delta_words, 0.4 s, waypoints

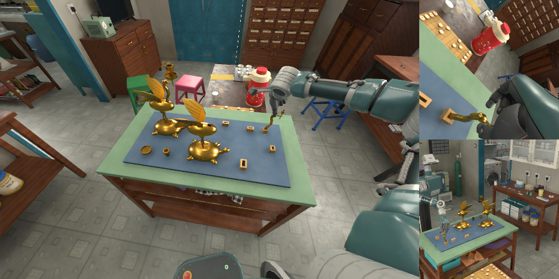R 291 437 546, 25 97 -5, 17 0 99, 16, tips 15 25 124, 15 69 125, 6 44 74, -10 40 66, -22 39 60. Base. Camera 586, 0 76 65, 100 0 0

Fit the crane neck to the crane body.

R right 5 down 20 near 2 open 1t500500500i500500500m500500500r500500500l500500500 B500500500
